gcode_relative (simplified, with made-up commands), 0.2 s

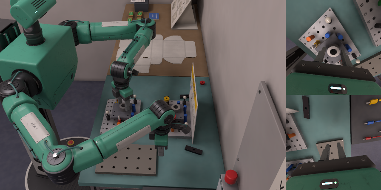R 662 -244 974, 0 0 -100, 18 -98 0, 25. L 429 4 944, -1 0 -100, 78 -62 -1, 51. Camera 790 -939 1886, -20 72 -66, 97 24 -3

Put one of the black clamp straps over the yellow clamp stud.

T1 G91 G1 X-0.2 Y-0.5 Z0.0 A0.1 B0.0 C0.0 S25.5
T2 G91 G1 X26.1 Y21.1 Z12.7 A0.7 B-0.7 C-3.5 S51.5
